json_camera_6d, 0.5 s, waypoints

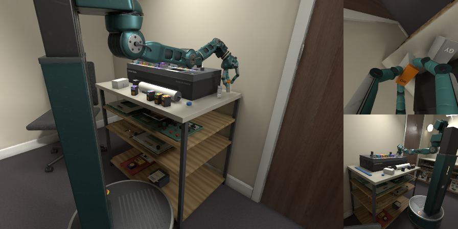R 369 -202 1129, 23 86 46, -89 -1 46, 38, tips 0 -4 149, 34 20 152, -34 20 152. Base. Camera 1107, 2 -92 -38
{"arm": {"position": [0.369, -0.202, 1.129], "rotation": [-0.398, 0.512, -0.761, -0.888, -0.007, 0.460], "gripper": 0.038, "thumb": [0.000, -0.004, 0.149], "index": [0.034, 0.020, 0.152], "middle": [-0.034, 0.020, 0.152]}, "base": [0.000, 0.000, 0.000]}

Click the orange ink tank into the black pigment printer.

{"arm": {"position": [0.369, -0.215, 1.124], "rotation": [-0.402, 0.518, -0.755, -0.887, -0.013, 0.462], "gripper": 0.023, "thumb": [0.000, 0.004, 0.145], "index": [0.013, 0.008, 0.145], "middle": [-0.013, 0.008, 0.145]}, "base": [0.000, 0.000, -0.001]}
